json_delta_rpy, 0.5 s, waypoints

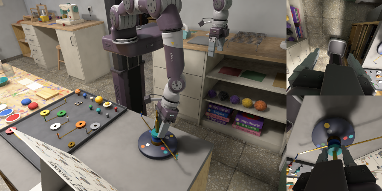R 397 -357 79, -18 -27 -95, 85 -53 0, 47. L 397 118 282, 0 0 -100, 0 -100 0, 94. Base. Camera 784 -838 621, -60 62 -51, 74 67 -6

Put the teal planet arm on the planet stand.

{"right": {"position": {"x": -0.8, "y": 0.7, "z": -13.1}, "rotation": {"roll": 0.0, "pitch": 0.0, "yaw": 0.1}, "grip": 0.39}, "left": {"position": {"x": -0.3, "y": 0.2, "z": 0.0}}}
